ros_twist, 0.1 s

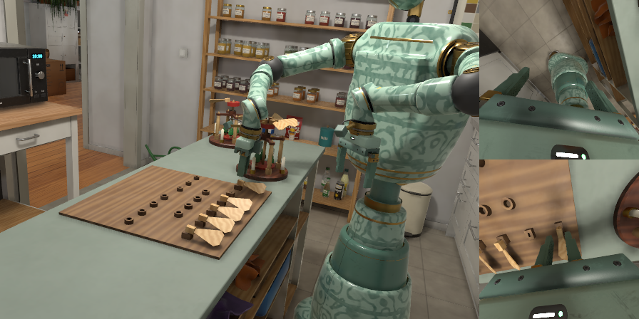R 494 -132 74, 6 -7 -100, -68 -73 1, 23. L 298 163 160, -1 0 -100, 0 -100 0, 110. Base. Camera 1017 977 504, -40 -87 -30, -92 39 10

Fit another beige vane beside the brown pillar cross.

right_twist: {linear: {x: 0.000, y: 0.004, z: -0.020}, angular: {x: 0.00, y: 0.00, z: 0.00}}
right_gripper: {position: 0.023}
left_twist: {linear: {x: 0.000, y: 0.000, z: 0.000}, angular: {x: 0.00, y: 0.00, z: 0.00}}
left_gripper: {position: 0.110}
cmd_vel: {linear: {x: 0.000, y: 0.000}, angular: {z: 0.00}}
